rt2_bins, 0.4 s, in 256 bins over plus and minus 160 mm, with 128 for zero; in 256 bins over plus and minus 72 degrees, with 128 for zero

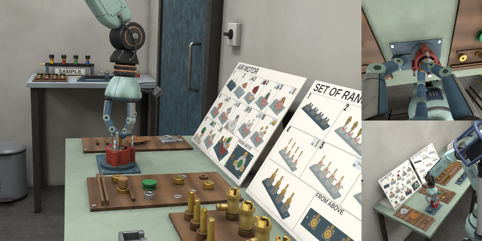R 373 44 81, -6 -10 -99, -57 -82 11, 22, tips 0 -41 147, 8 3 146, -7 2 145. Base. Camera 225 -1052 364, 27 94 -22, 96 -26 4

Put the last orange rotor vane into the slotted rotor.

0 128 128 124 128 128 128 219 128 128 128 128 128 128 128 128 128 128 128 128
